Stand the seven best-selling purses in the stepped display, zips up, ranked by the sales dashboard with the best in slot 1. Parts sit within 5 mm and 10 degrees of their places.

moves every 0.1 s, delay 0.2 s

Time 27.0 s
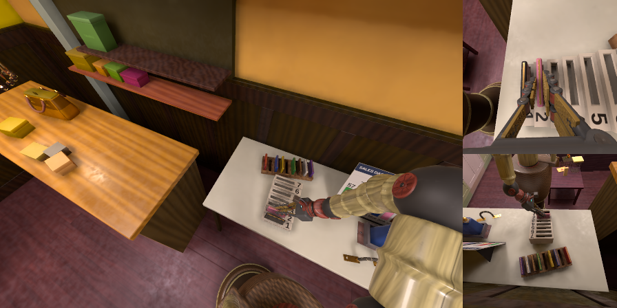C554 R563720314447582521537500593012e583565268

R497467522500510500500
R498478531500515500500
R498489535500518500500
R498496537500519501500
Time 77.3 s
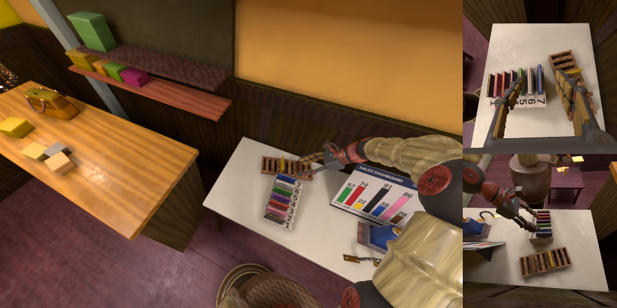C554 R588675353448582522539499592070e582554265

hold
hold
hold
hold
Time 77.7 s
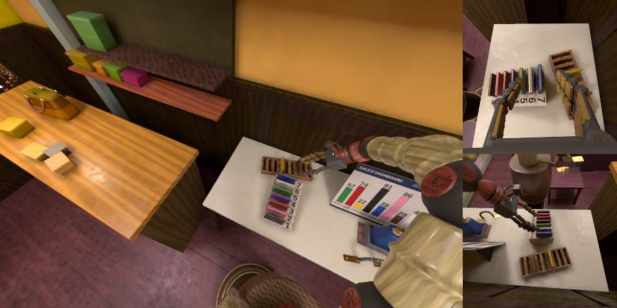C554 R589674352448582522539500592070e582554264

hold
hold
hold
hold
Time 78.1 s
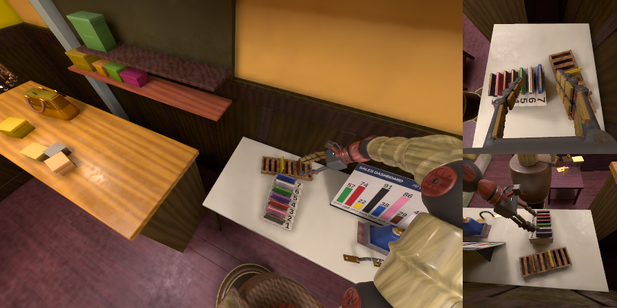C554 R589674352447582522539500592070e582554264

hold
hold
hold
hold
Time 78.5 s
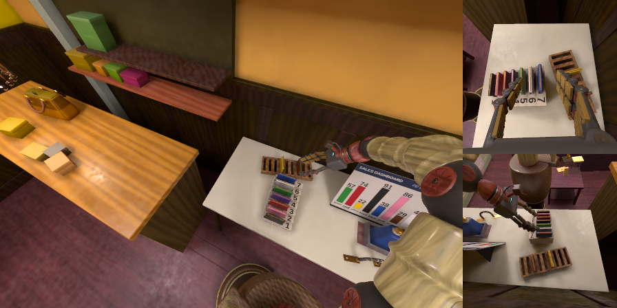C554 R589674352447582522539500592070e582554264

done
